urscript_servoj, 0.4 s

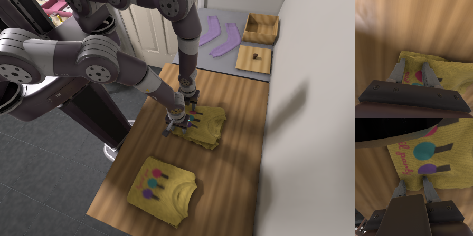R joints -40 88 2 61 0 29 -65, 428 122 23, 0 0 -100, 97 26 0, 47. L joints 11 77 4 101 2 -2 -87, 400 253 24, 0 0 -100, 96 27 0, 45. Torso joints 871. Base. Camera 647 -128 728, -32 37 -87, 83 56 -7
servoj([-0.6998, 1.5356, 0.0262, 1.0687, 0.0077, 0.5112, -1.1425]) # right
rq_move(128) # right
servoj([0.1849, 1.3475, 0.0656, 1.7606, 0.0387, -0.0381, -1.5175]) # left
rq_move(133) # left
set_torso([0.871])
set_base([0.000, 0.000, 0.0000])

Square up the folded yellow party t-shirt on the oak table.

servoj([-0.7035, 1.5273, 0.0340, 1.0839, 0.0080, 0.4990, -1.1391]) # right
rq_move(112) # right
servoj([0.1841, 1.3420, 0.0756, 1.7734, 0.0167, -0.0540, -1.4946]) # left
rq_move(117) # left
set_base([0.000, 0.000, -0.0005])
